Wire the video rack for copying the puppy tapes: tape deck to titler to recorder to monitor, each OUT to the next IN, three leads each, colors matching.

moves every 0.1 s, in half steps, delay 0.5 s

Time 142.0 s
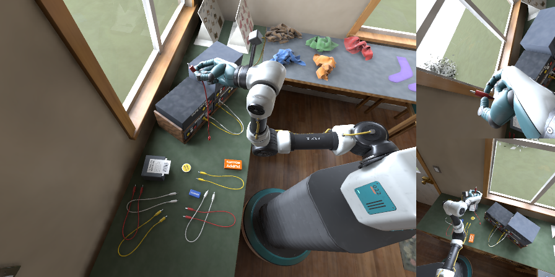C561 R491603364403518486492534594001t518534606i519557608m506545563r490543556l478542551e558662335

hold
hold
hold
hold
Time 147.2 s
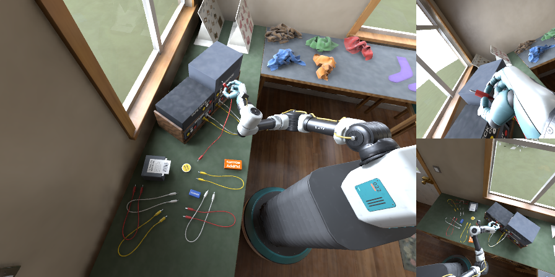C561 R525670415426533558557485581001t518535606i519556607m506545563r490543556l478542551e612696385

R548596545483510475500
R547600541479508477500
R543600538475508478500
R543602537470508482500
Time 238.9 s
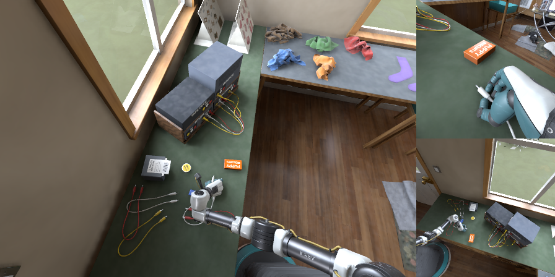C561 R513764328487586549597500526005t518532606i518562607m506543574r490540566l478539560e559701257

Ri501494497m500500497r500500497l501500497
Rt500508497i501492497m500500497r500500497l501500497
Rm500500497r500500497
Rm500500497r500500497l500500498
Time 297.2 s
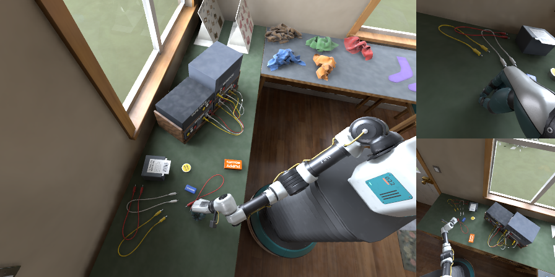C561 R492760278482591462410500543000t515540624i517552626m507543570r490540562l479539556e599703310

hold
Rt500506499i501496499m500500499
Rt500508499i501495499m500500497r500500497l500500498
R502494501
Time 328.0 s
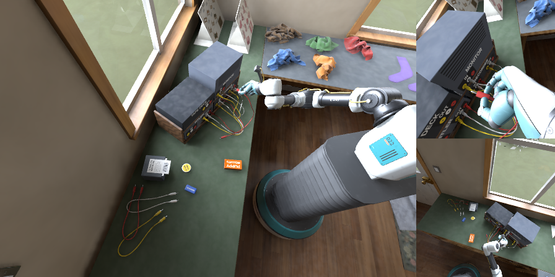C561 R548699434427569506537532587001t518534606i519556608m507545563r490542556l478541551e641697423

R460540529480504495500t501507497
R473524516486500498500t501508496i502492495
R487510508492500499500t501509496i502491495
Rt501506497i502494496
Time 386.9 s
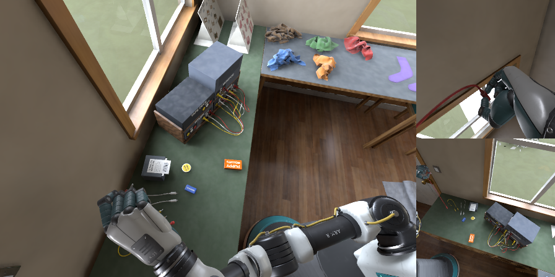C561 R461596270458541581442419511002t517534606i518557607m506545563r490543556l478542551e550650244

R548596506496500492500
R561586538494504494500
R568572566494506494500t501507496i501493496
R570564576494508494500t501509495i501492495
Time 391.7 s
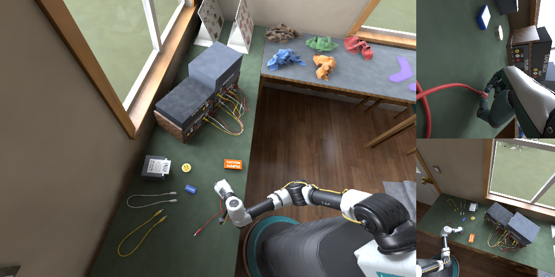C561 R530761319535582546421500561008t518530608i518561608m506545562r490543556l478542551e611719302

R500494498t499500500i500499500r500500502
R500488498
R500476498r500500502l501500501
R500462498r500499501
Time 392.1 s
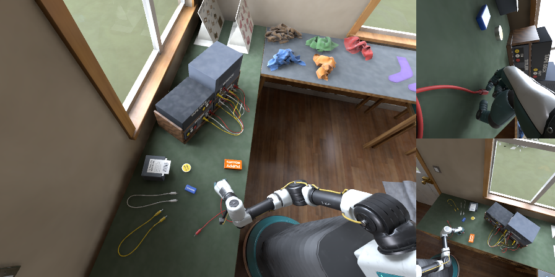C561 R530761319535582546421500561012t518528607i517566608m506544570r490541562l478540556e611719302

R496434492498500504500r500499501
R490412486492500508500l500499501
R481420469483500515500
R473450455477500521500
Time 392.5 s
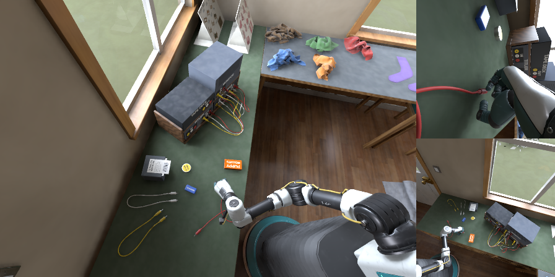C561 R530760319535582546420500561011t517528607i517566608m506543574r490541564l478540558e611719302

R468474443473502525500
R466484441471502527500
R468486441469502527500
R470486441469502525500
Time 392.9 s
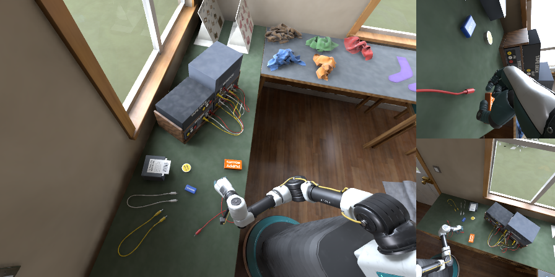C561 R528748317532585543420499561011t517528607i517566608m506543574r490540566l479539559e609716306

R470482441467502525500
R470480441467502523500
R470476443467500525500
R470476449469500525500
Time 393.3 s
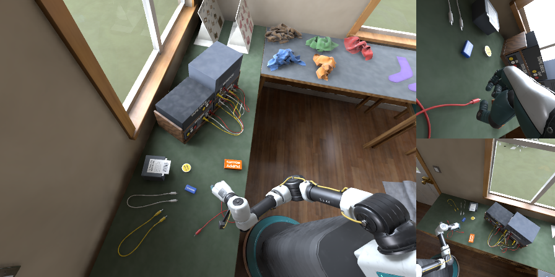C561 R522743307517595527421497562011t517528607i517566608m506543574r490540566l479539560e607715306

R470482451469500525500
R470488451469500525500
R470494447469500525500
R472496447469502525500
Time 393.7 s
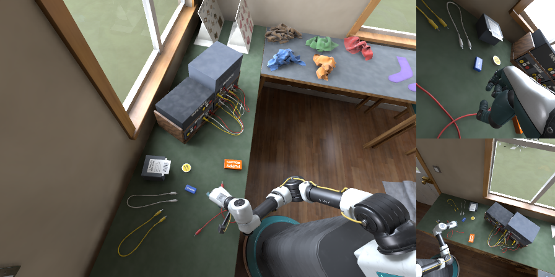C561 R515741295502600506423498563011t517528607i517566608m506543574r490540566l479539560e606716305

R476506447467502525500
R478516451467502523500
R485538463475500517500
R493552476486500512500
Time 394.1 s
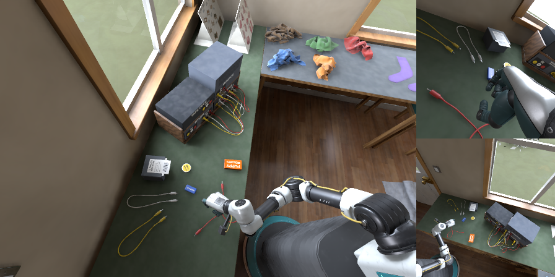C561 R508738285485598486423498564011t517528607i517566608m506543574r490540566l479539560e606716306

R498552488494500506500
R500540494
R502520500
R502508500
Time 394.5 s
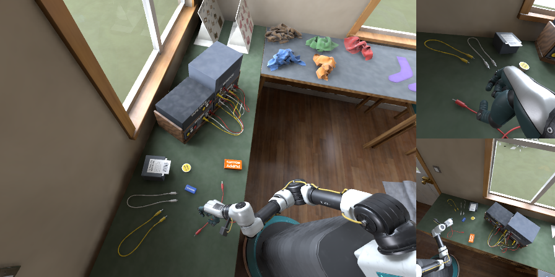C561 R503740274471589466424500565011t517528607i517566608m506543574r490540566l479539560e609718302

hold
hold
hold
hold
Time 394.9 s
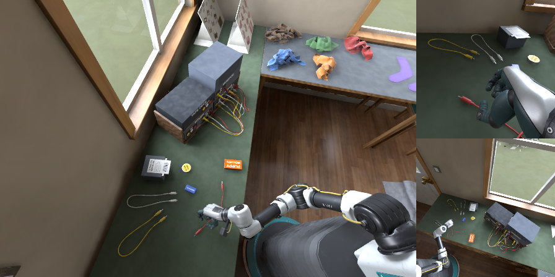C561 R502749272468587462424500565011t517528607i517566608m506543574r490540566l479539560e613721298

hold
R500496498
R500498498
R500498498
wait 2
R481514473
R464530451500502500500
R462544445
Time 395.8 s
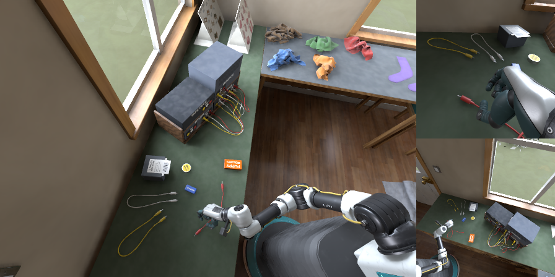C561 R502750272468587462424500565011t517528607i517566608m506543574r490540566l479539560e613721298

R475548463500502500500
R489546482
R498536494
R502524500
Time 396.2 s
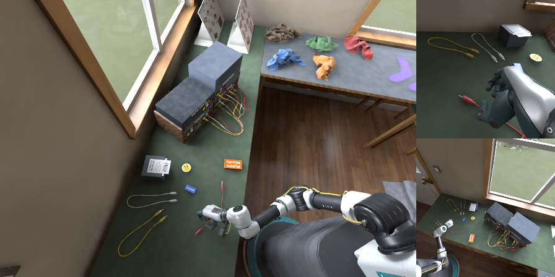C561 R500752270468587462424500565011t517528607i517566608m506543574r490540566l479539560e612721296

R504516500
R502510498
R502506498
hold
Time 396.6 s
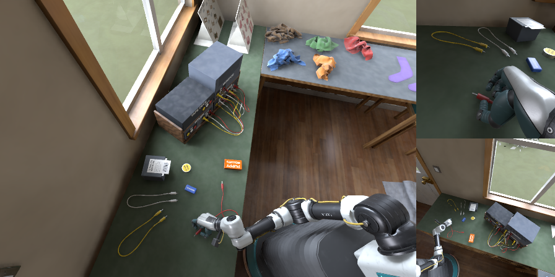C561 R495762263467587462425500566011t517528607i517566608m506543574r490540566l479539560e608724283

hold
Rt501505500i501495500
hold
Rt500504500i500495500
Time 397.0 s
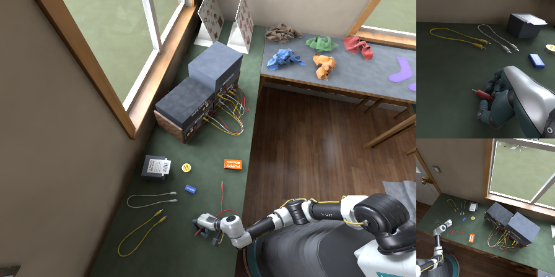C561 R495764263467587462425500566011t517528606i517565608m506543574r490540566l479539560e609724282

Ri500495500
Rt499501500i500495500
R502502498t500502500i501495500
Rt500499499i500499499
Rt500503498i501496497m500500498r500500498l500501498
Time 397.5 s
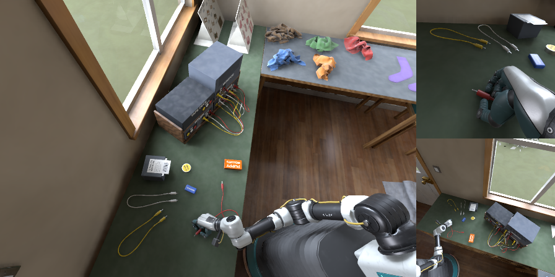C561 R495764263467586462425500566006t518532606i518562608m506543574r490540566l479539560e609724282

Rt500508496i501492495m500500497r500500497l501500497
Rt501510496i502491496m500500497r500500497l501501497
R502500500m500500497r500500497l501501497
Rm500500497r500500497
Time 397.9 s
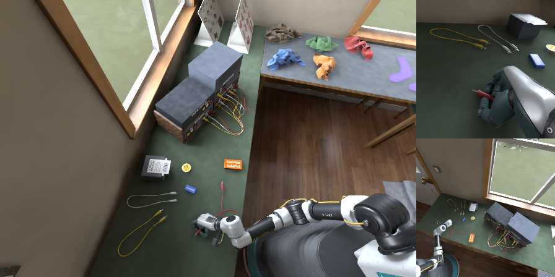C561 R495764263467586462425500566002t518533606i518558608m506543574r490540566l479539560e609724282

Ri501491496m500500497r500500497l500500498
Rm500500497r500500497l500500498
hold
Rm500500497r500501497l500501498
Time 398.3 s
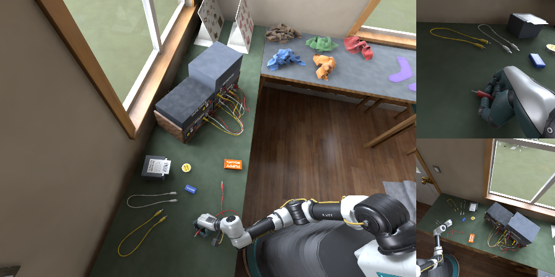C561 R495765263467586462425500566000t518534605i519556607m506543571r490540563l479539557e609724282

R504490502502504502500
R508470508504508510500m500500497l500501498
R511438518505514518500t500507497i500492496m500501498r499501499
R517410527507522524500t500504498i500495497l500501499
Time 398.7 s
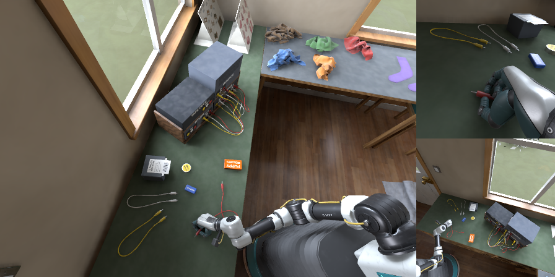C561 R495765263467586462425500566000t518535605i520556608m506543568r490540560l479540554e609724282

R521390535509526528500t500503499i500496498m500501499r500502499
R525386537509530526500t501504498i501495497
R525384541507530524500t500505498i501494497
R523386541505532520500t501506497i502493496
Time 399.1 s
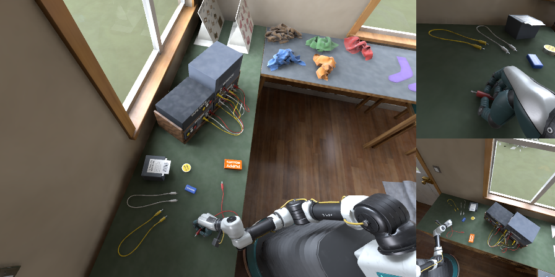C561 R495763264464586464426498567000t518535606i520556608m506544565r490541557l478541552e610724282

R523390543505532518500t501507496
R523388543505534516500t501508496i501492495r499500500
R525388545503532516500t501509496i501491495
R525388545504532514500t501510496i501490495
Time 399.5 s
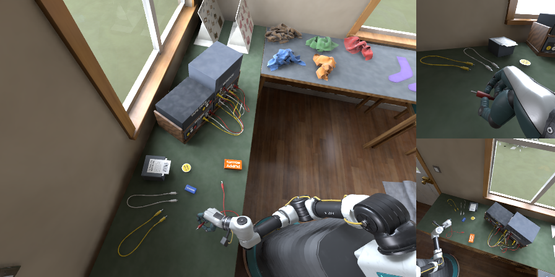C561 R499741272443579477442481579001t518534606i519556608m506545563r490543556l478542551e616725287

R524390547504530512500
R524390547504530512500
R526388547506530514500
R527390545506528514500
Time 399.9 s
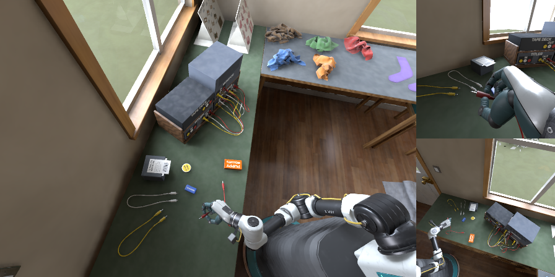C561 R502723280432573491460473587001t518535606i519556608m506545563r490543556l478542551e615724288

R525388545508526514500
R525390543507524516500
R523388543509524518500t501508496i502492495
R523388539509522520500t501507496
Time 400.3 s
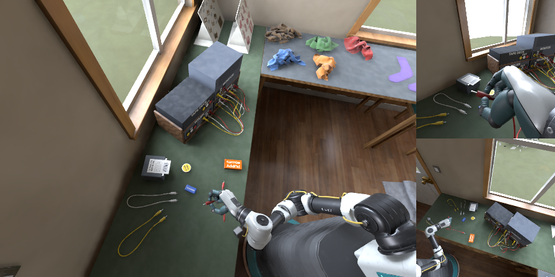C561 R506702290426567507480469593001t517535606i518556608m506545563r490543556l478542551e608722292

R521384535511520522500t500504498i501495497
R519384529513516524500
R515382525513514526500
R511382518513512528500m500500501
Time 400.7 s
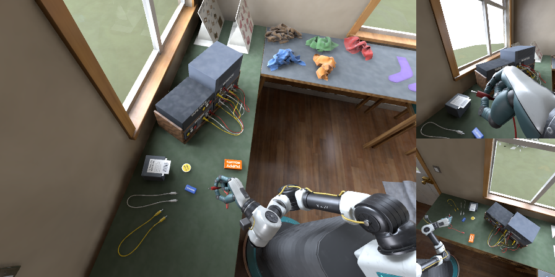C561 R511681299422558522500464593000t517535606i518556608m506545563r490543556l478542551e598716297

R506382510513508530500
R500382500513502530500
R486384490513494530500
R469392479513488528500
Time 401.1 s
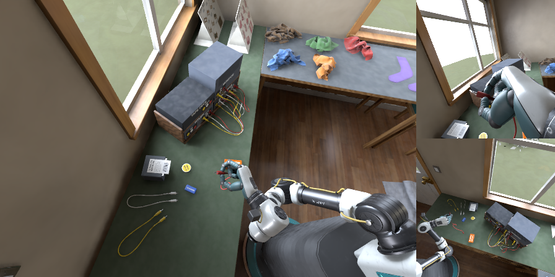C561 R515657308418543538519459589001t517534606i519556608m506545563r490543556l478542551e585706303

R451414468513482520500t501506498i501494497
R441440464512482512500t501507497i501493496m500500499
R443466464508484506500t501508496
R455484470506488502500i502492495
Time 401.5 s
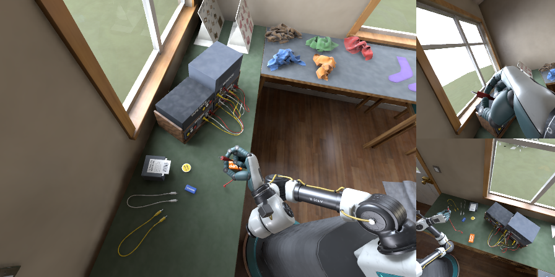C561 R515637310414526544530457585001t517534606i519556608m506545564r490543556l478542551e578701302

R473492481t502510495i502491494
hold
Rt501507497i501493496
Rt501504498i501495498
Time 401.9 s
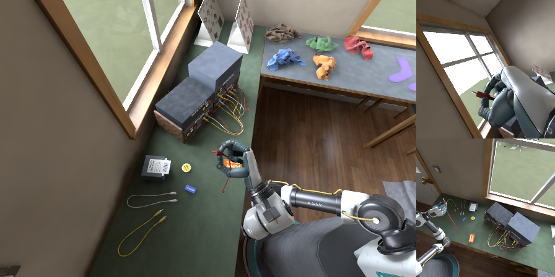C561 R507620306408510537528454584001t517534606i519556608m506545563r490543556l478542551e569697294

hold
Rm500500501
hold
R504496496
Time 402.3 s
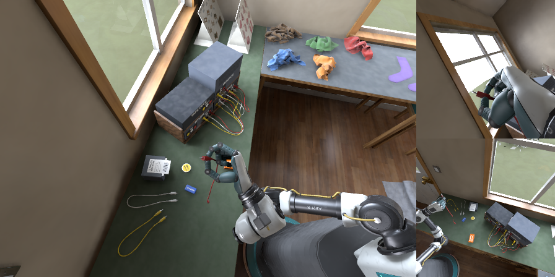C561 R500618302406509532524452584001t517535606i519556608m506545563r490543556l478542551e567697288

R506496496
hold
hold
hold
